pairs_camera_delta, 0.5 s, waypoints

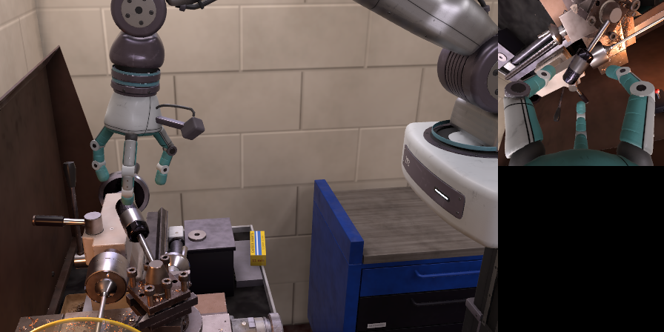R -159 21 707, -13 92 37, -79 13 -59, 74, tips 0 -44 123, 38 22 123, -38 22 123. Camera 716, 0 -92 -39

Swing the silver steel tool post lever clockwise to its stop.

position x=-15 y=+44 z=+19 rotation rx=-1.4 ry=+6.7 rz=+4.1 grip=-12 thumb thumb_x=+0 thumb_y=+2 thumb_z=+0 index index_x=-2 index_y=-1 index_z=+0 middle middle_x=+2 middle_y=-1 middle_z=+0
